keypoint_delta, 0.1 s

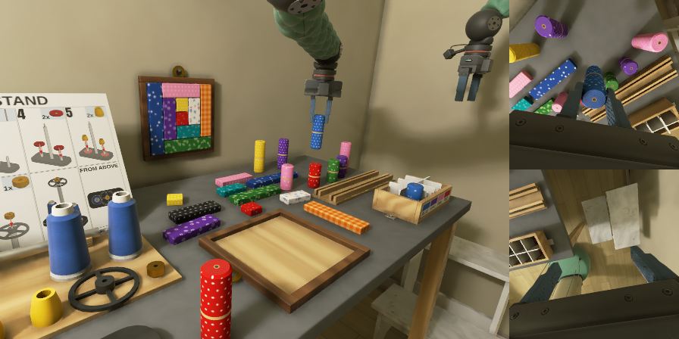R 671 29 983, 0 100 0, 76 0 65, 110. L 215 119 981, 0 100 1, 99 1 -15, 35. Base. Camera 317, 1 29 96, 100 -5 0

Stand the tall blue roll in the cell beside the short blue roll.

R500500499500499501500499501 L527496455493499500511500497 B500500500
